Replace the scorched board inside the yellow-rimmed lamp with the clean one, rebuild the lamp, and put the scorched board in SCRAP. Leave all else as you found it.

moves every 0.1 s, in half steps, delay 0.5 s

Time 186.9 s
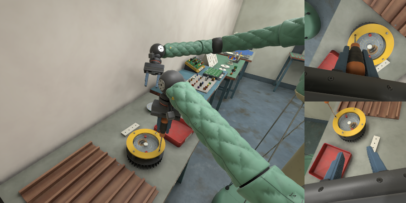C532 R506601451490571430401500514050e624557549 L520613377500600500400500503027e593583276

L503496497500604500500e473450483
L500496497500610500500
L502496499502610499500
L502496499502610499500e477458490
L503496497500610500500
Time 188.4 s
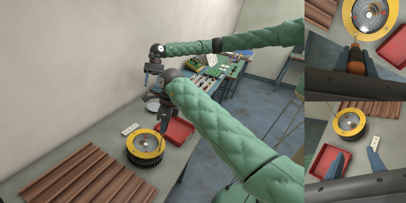C532 R506601451490571430401500514050e625556549 L520611377500600500547500588027e584561267

L503498497502608499500
L500496497500608500500
L502496499500610500500
L502496499500608500500e485474510
L502496499502610499500
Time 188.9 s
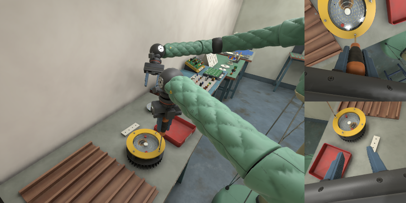C532 R506601451490571430401500514050e625556549 L520611377500600500600500509027e581552265

L502496499502608499500
L503496497501602502500
L502496499501566502500
L502496499500526500500
hold
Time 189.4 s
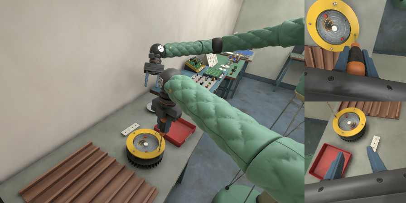C532 R506601451490571430401500514050e625557549 L520611377500600500563499422027e578545265

hold
L503506497500496500500
L504514499500490500500
L503512497500478500500e497510513
L503502497501464502500
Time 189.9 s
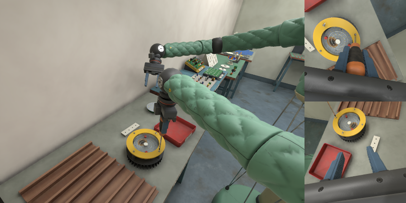C532 R506601451490571430401500514050e625557549 L520611377500600500518500402027e577543265

L503500497501436502500
L503500497500410500500
L503500497500396500500
L503500497500394500500e504528512
L505500496500392500500
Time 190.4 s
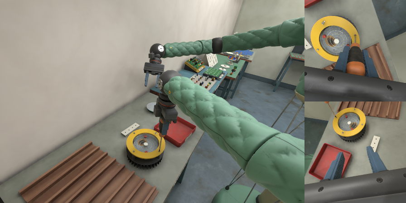C532 R507601451490571430401500514050e625556549 L520613377500600500533500406027e578544265

L505500496502394499500
L505500496500394500500
L503500497502392499500e505532516
L503500497502392499500
L503500497502394499500
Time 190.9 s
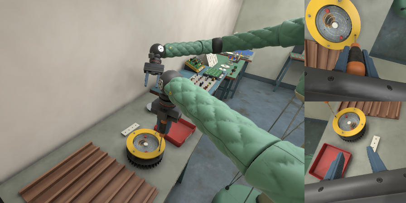C532 R506601451490571430401500514050e625556549 L520613377500600499594500466027e580550265

L503500497500394500500
L503500497502394499500e507534518
L503500497502394499500
L503500497502392499500
L503500497500392500500
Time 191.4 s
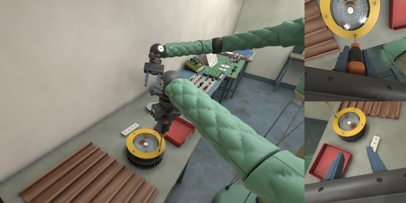C532 R506601451490571430401500514050e625556549 L520613377499600500582501558027e583558266

L503500497502394499500e509538524
L503500497502394499500
L503500497502394499500
L503500497500392500500e511540530
L502500499502396499500
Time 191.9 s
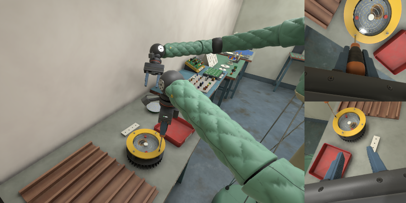C532 R506601451490571430401500514050e625556549 L520613377499600500499500600027e586567269

L502500499502396499500
L503500497500394500500e514542533
L503500497500394500500
L502500499502402499500
L503492497502438499500
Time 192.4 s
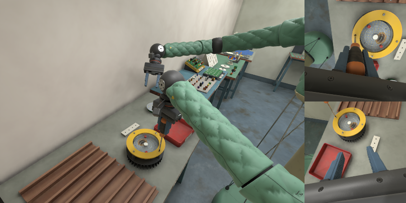C532 R506601451490571430401500514050e624556549 L520613377499600500418500557027e590576273

L503484497502488499500
L503482497502546499500e478470495
L502490499500586500500e472454484
L502494499500606500500e472452484
L503496497500608500500
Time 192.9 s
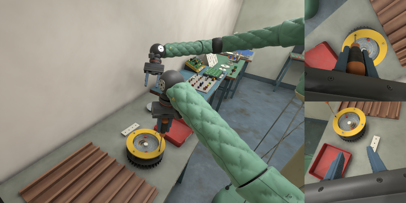C532 R506601451490571430401500514050e624556549 L520613377500600500402500479027e594585278

L503496497500610500500
L503496497502610499500e477458490
L502494496502610499500
L502496496502608499500
L503496497500610500500e480462498
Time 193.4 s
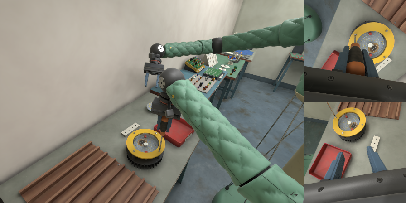C532 R506601451490571430401500514050e624557549 L520611377500600500411500546027e590577273

L500496497501610502500
L500496497500610500500
L503496497500610500500
L502496499500608500500e481466502
L502496499500608500500
